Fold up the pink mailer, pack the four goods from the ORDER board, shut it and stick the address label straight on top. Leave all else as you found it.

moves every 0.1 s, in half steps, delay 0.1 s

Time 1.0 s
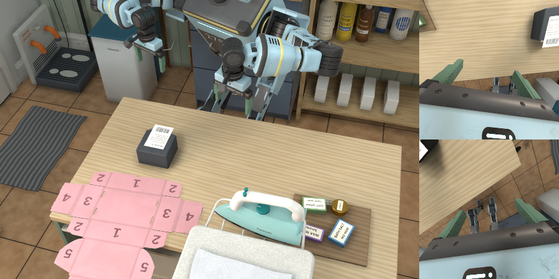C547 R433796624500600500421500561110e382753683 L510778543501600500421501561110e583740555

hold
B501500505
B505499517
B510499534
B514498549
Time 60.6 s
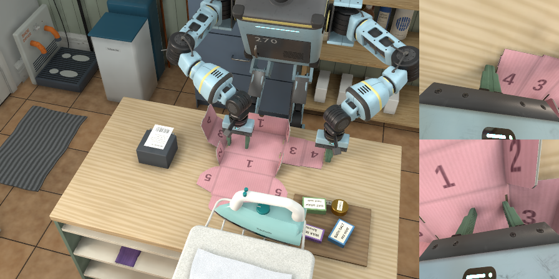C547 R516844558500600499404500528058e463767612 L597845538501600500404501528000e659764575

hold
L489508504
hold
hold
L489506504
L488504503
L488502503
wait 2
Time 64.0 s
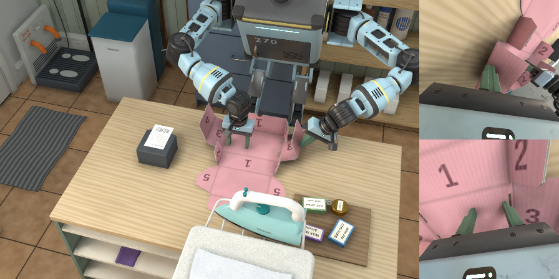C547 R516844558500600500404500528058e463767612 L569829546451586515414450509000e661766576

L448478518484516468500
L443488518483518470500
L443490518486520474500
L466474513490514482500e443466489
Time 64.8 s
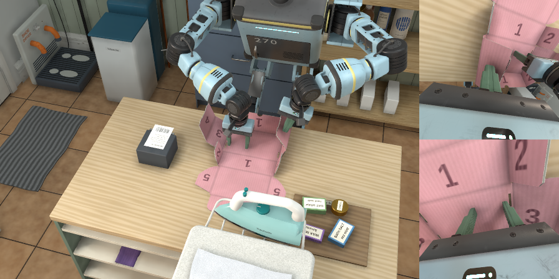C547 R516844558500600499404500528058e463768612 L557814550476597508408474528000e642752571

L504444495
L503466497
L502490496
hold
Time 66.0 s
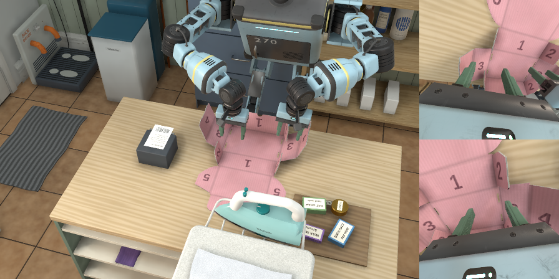C547 R507825554500600499404500528068e459758615 L557812535495600505404494528068e627749569

R427470458497500501500e489490510 L491546476500494480500
R424482454497500503500 L489550495502490481500
R448514461499500511500 L489552510504488482500
R476546467503500521500 L487550518505488485500
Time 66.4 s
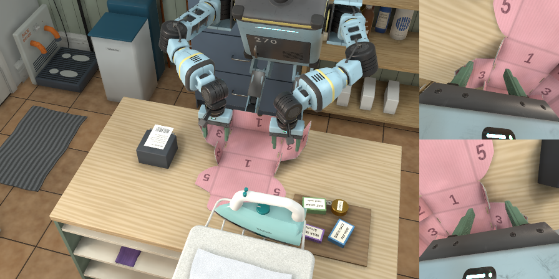C547 R493821546498600498404499529068e457757616 L556821532508599507403506523068e617752568

R506566478506500525500 L485548519504490486500
R524570487507500523500 L482540516503492488500
R531556490504500515500 L473528510
R531536490 L472518503501498498500
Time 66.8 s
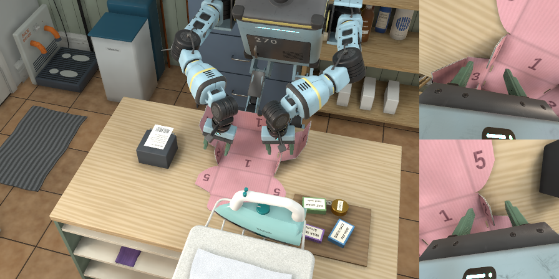C547 R495834542482598502406482528068e468762609 L552831536517598511402515516068e608758569

R520518494499500502500 L483510499
hold
hold
R500500500
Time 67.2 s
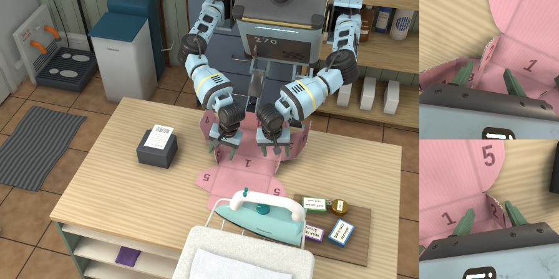C547 R499838541481598502406481528068e474766607 L549832536517598511402515516068e603761570

hold
hold
R502500501 L501498503
R501498503
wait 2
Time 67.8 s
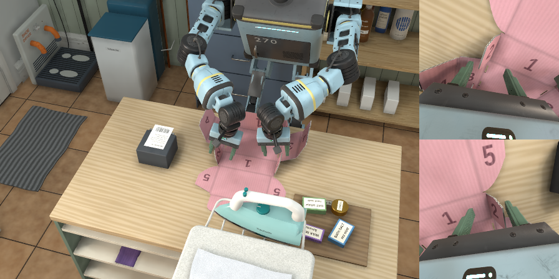C547 R499837541481598502406481528068e474765607 L549832536517598511402515516068e603760569

hold
R502500501500500500460
R502500501500500500460
R500500500500500500460
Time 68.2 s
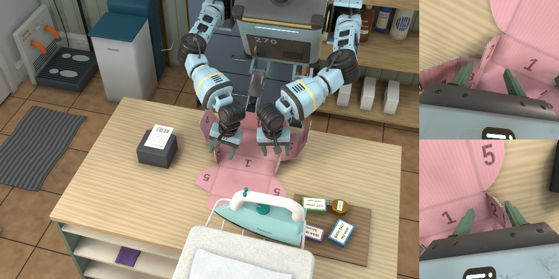C547 R499837541481598502406481528060e474765607 L549832536517598511402515516068e603760569

R500500500500500500460
R500500500500500500462
hold
hold
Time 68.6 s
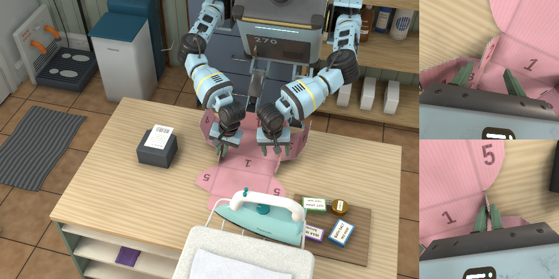C547 R499837541481598502406481528003e474765607 L549832536517598511402515516068e603760569

hold
R500498500492500503500
R500492504481500507500
R501490507472500509500
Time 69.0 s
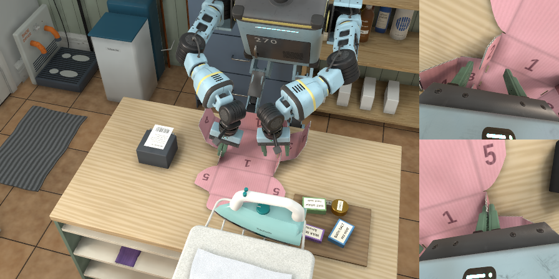C547 R499837541479598498406481529002e473765607 L549832536517598511402515516068e603760569

R502490510469500510500
R504490511469500510500
R504490511469500510500
R504492511469500510500
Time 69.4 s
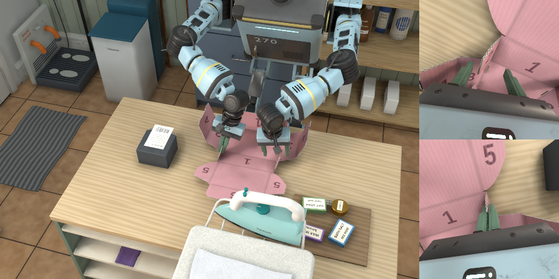C547 R500834544473593476408481533002e465759611 L549832536517598511402515516068e603760569

R503492512469500510500e487476509
R503492512467500509500
R503494512467500509500
R503496512469500510500
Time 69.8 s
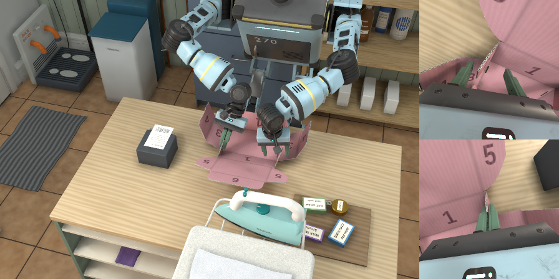C547 R500832546467583455409484537002e462754613 L549832536517598511402515516068e603760569

R504496511469500510500
R503496508476500509500
R502498505487500505500
hold
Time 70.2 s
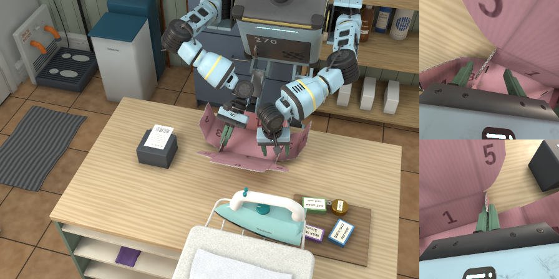C547 R501831549463571441409486540002e461754614 L549832536517598511402515516068e603760569

R500502500
hold
L500500500500500500460
L500500500500500500460
L500500500500500500460
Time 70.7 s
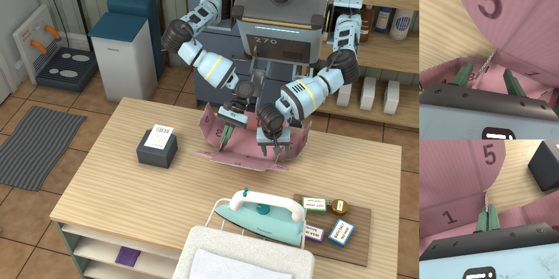C547 R501832549462571440410486540002e461755614 L549832536517598511402515516055e603760569

L500500500500500500460
L500500500500500500466
hold
hold
